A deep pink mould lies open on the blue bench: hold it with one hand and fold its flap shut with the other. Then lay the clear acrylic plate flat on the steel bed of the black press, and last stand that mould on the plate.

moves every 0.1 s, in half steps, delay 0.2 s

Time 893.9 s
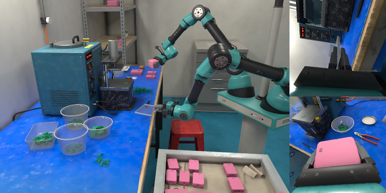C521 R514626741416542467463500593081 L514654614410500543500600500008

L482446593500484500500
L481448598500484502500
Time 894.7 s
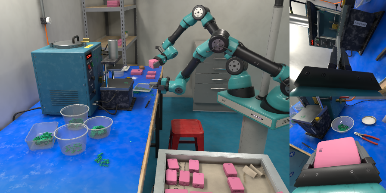C521 R514626741416542467463500593081 L506633652403500522500600500008

L482454591500486500500
L490472557500490500500
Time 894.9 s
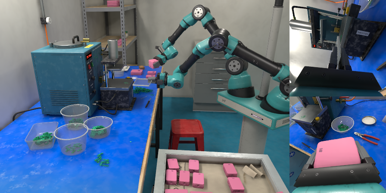C521 R514626741416542467463500593081 L503627663401500517500600500008

hold
hold
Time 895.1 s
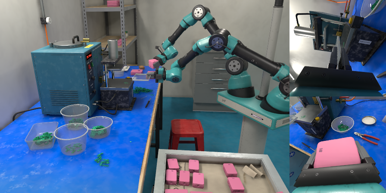C521 R514626741416542467463500593081 L502623672401500512500600500008

L500500498
L496502498
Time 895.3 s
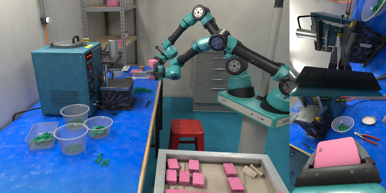C521 R514626741416542467463500593081 L501622673401500511500600500008

L470512498
L442522496
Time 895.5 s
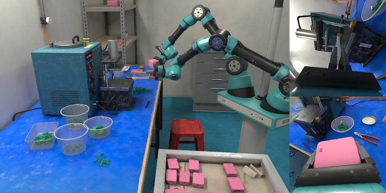C521 R514626741416542467463500593081 L501622673401500511500600500008

L431526495
L432528497500502502500
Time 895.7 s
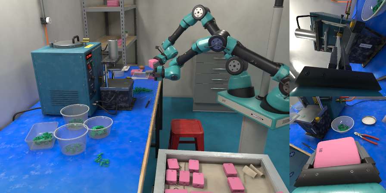C521 R514626741416542467463500593081 L497624673401500511500600500008

L436528496
L444524498
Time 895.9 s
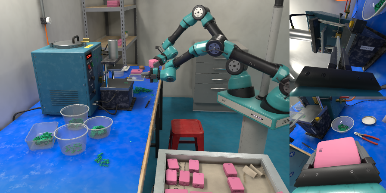C521 R514626741416542467463500593081 L489627672401500511500600500008

L460520499
L478518499
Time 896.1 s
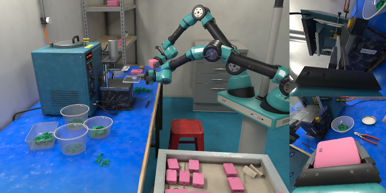C521 R514626741416542467463500593081 L482630672401500512500600500008

L488516501
L492516501
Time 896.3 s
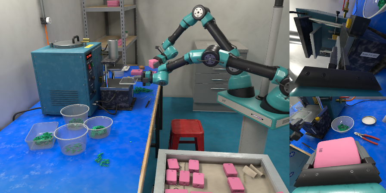C521 R514626741416542467463500593081 L478633672401500512500600500008

L496508500
hold
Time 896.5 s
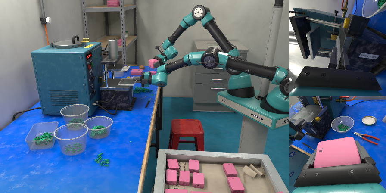C521 R514626741416542467463500593081 L477635672401500512500600500008

hold
L500504500500500500516
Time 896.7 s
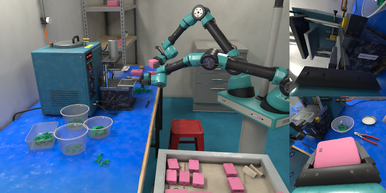C521 R514626741416542467463500593081 L477635672401500512500600500008

hold
L500502500
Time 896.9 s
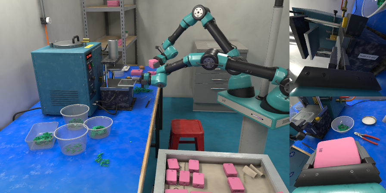C521 R514626741416542467463500593081 L477635672401500512500600500015

hold
hold
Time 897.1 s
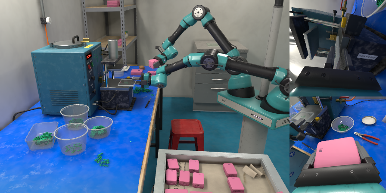C521 R514626741416542467463500593081 L477635672401499512499600500023

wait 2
L500504500500500498500
L510502499
L530502496
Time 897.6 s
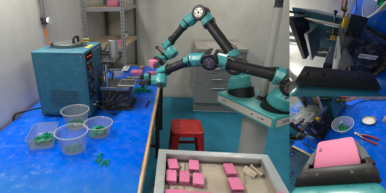C521 R514626741416542467463500593081 L477635672401500512500600500023

L539498489500500496500
L533488478499500492500
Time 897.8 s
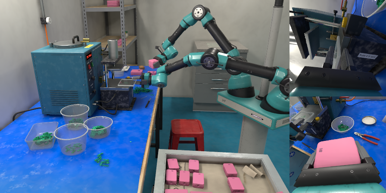C521 R514626741416542467463500593081 L480635671401500512500600500024

L516484463499500486500
L501478450497500480500
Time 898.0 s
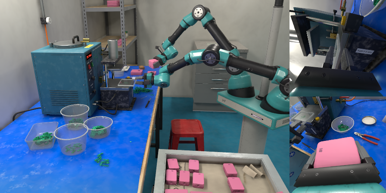C521 R514626741416542467463500593081 L484634669401503512503600500024

L487476451497500478500
L477482461499500482500
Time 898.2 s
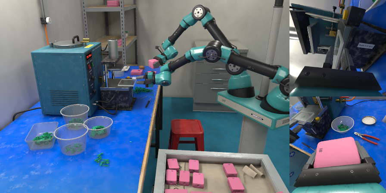C521 R514626741416542467463500593081 L484632664401510512510600499024

L470490478499500488500
L463496492
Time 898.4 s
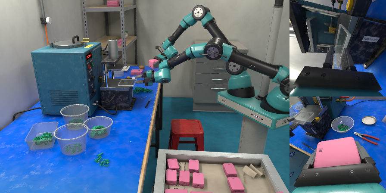C521 R514626741416542467463500593081 L482630659402517511517599498024

L458500503
L454502507
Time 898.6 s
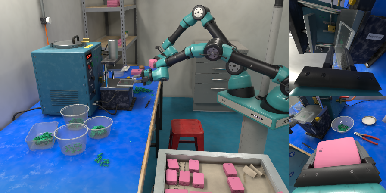C521 R514626741416542467463500593081 L478629658402519511519598498024

L456500505
L456502505
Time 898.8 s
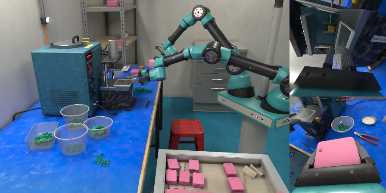C521 R514626741416542467463500593081 L472630659402519511519598498024

L466500504
L484500503
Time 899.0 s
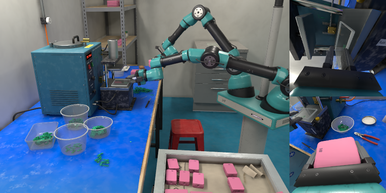C521 R514626741416542467463500593081 L468630659402519511519598498024

hold
hold
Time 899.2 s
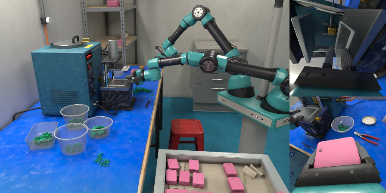C521 R514626741416542467463500593081 L466630660402519511519598498024

hold
L522496497
L546492493
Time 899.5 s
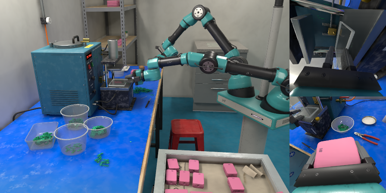C521 R514626741416542467463500593081 L466630660402519511519598498024

L560484494
L568486491
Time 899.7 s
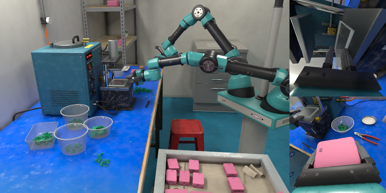C521 R514626741416542467463500593081 L469629659402519511519598498024

R497498484 L571484487502496500500
R484492437500502500500 L569486477508494499500
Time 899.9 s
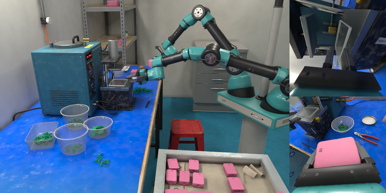C521 R514626741416542467463500593081 L478627658402519512519598498024

R471484394500504500500 L562488470514490501507
R468482378500506500500 L553490458520484501500
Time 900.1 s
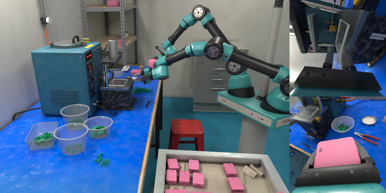C521 R513626738415542467463500593081 L484626657402519510519598500024

R468482380 L547490451524480500508
R468482378498504500500 L542490439530474502500
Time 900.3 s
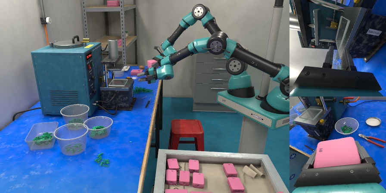C521 R508624722415542469466500594081 L491625652402518506518598509031

R468484380498504500500 L536494435534472502507
R468484376500504500500 L535494431538470501500
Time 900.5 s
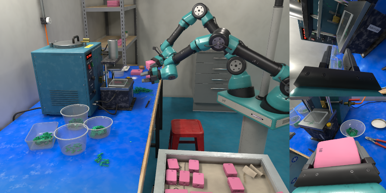C521 R505622712414542470467500594081 L495624647401517501517597518037

R468484378500504500500 L533494430538470501506
R468482380500504500500 L533496432536470502500
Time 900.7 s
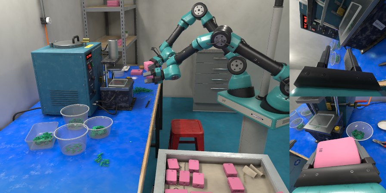C521 R501621698414542471468500595081 L499623640402517493513593533044

R471484392500504500500 L533496430538470501506
R484490439 L533496432538470501500
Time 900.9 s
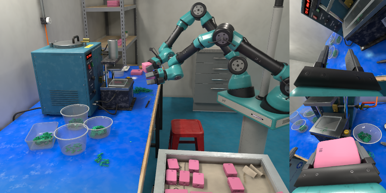C521 R498619685414543473470500595081 L503622633403517484508588547050

L533494432538470501507
R500500502 L534496436536470502500
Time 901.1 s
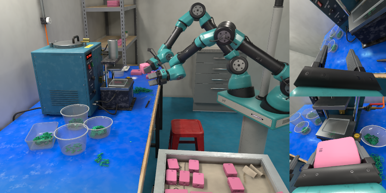C521 R495618674413543474472500596081 L507622625405520476501580560056

L535496431536470502506
R500500502 L535496431538470501500
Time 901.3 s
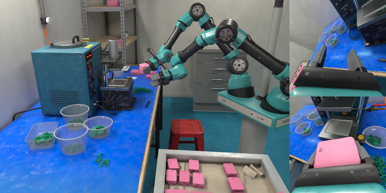C521 R495617674413543474471500596081 L512621616409524467491568573063

L536496433536470502506
L536496433536470502500
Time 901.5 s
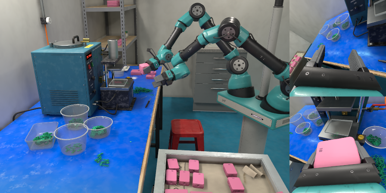C521 R495618674413543474471500596081 L516621608413528461482557580069

L536496433538470501506
L536496433538470501500
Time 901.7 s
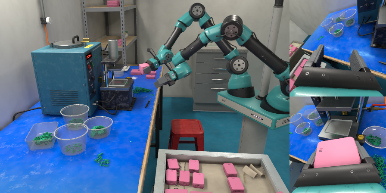C521 R495618674413543474471500596081 L519621603416532456475548584075

L536498435538472499507
L534498436536472500500
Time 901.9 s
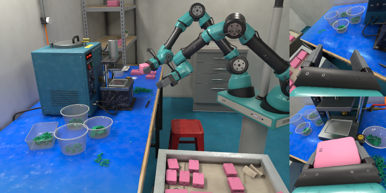C521 R495618674413543474471500596081 L523620596421538452464535587081

L534496436536470502506
L536496435538470501500
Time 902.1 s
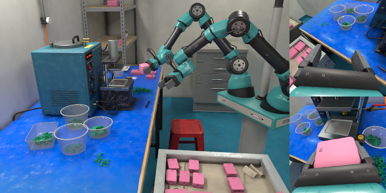C521 R495618674413543474471500596081 L527620588426545450455522587088

L532496444534474502500
L516500471518486501500
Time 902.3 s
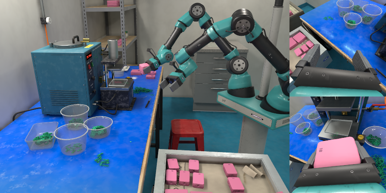C521 R495618674413543474471500596081 L531619581431552449445509583094

L503500492
hold
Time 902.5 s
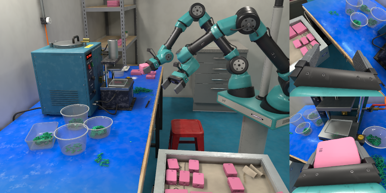C521 R495618674413543474471500596081 L534619576435557449438500579094

hold
R465508490
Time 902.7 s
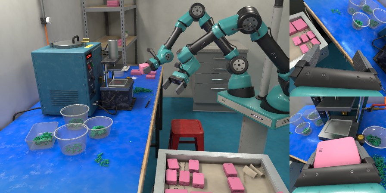C521 R495618674413543474471500596081 L534619576436557449438499578094

R431518481
R418522475
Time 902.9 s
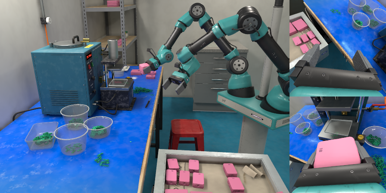C521 R494618674413542474472500596081 L534619576436557449438500578094

R420518475
R420520477
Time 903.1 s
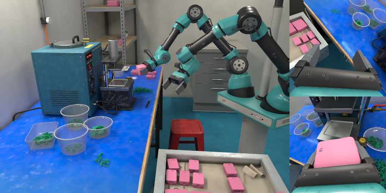C521 R485620671413543474471500596081 L534619576436557449438500578094

R420520479500502502500
R422518477
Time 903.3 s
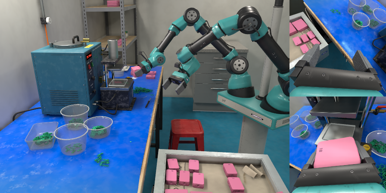C521 R476623669413543474471500596081 L534619576436557449438500578094

R430514479
R443510484
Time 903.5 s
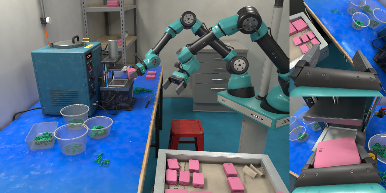C521 R467625666413542475472500596081 L534619576436557449438500578094

R453506487
R461504489
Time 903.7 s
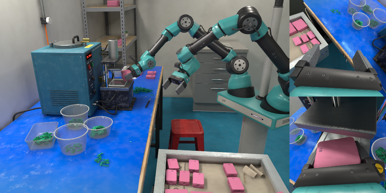C521 R459627664413542475472500596081 L534619576436557449438500578094

R467506488
R480510493
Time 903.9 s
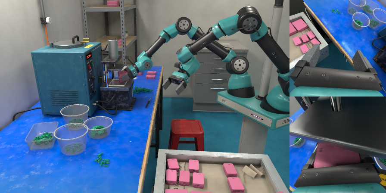C521 R454628663413542475472500596081 L534619576436557449438500578094

R492512499
R500510502
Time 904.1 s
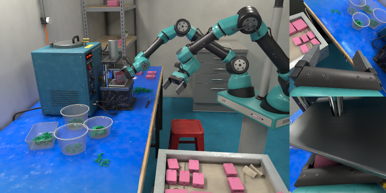C521 R452629662413542475472500596081 L534619576436557449438500578094

hold
hold
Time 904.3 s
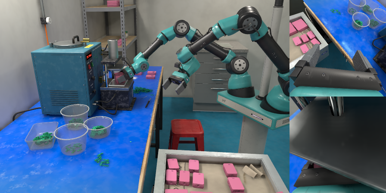C521 R451630662412541474472500596081 L534619576436557449438500578094

R500508500500500498513
hold
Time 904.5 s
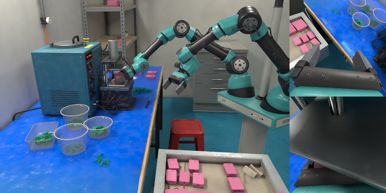C521 R451630662412541474472500596081 L534619576436557449438500578094

hold
R502500500502500498500
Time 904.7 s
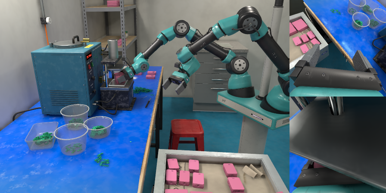C521 R451630662413541474472500596092 L534619576436557449438500578094

hold
hold
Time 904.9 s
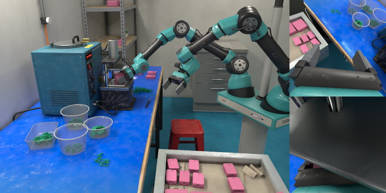C521 R451631662413542475472500596094 L534619576436557449438500578094

R514498505
R539494511
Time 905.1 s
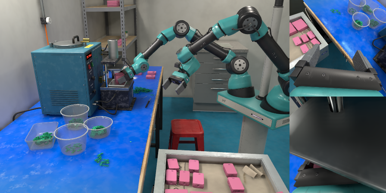C521 R451630662413542475472500596094 L534619576436557449438500578094

R557490518
R563490518
